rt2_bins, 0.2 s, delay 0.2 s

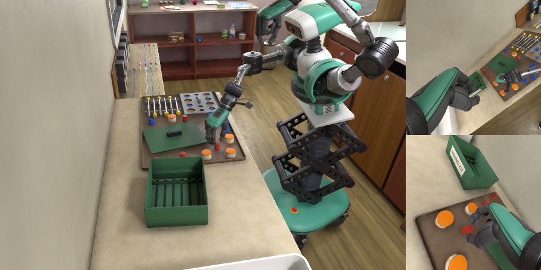R 543 289 50, -1 0 -100, 77 64 -1, 28, tips 15 25 124, 23 68 126, 6 68 126, -10 40 66, -22 39 60. L 399 351 483, 0 0 -100, -100 0 0, 5, tips 15 -32 124, 16 -60 125, 6 -44 75, -10 -40 66, -21 -39 60. Base. Camera 654 1378 779, -4 -84 -54, -100 5 0

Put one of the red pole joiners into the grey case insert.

0 128 127 125 128 128 128 251 128 128 128 128 124 128 128 124 128 128 128 128 128 128 128 128 128 128 128 128 128 242 128 128 128 128 128 128 128 128 128 128 128 128 128 128 128 128 128 128
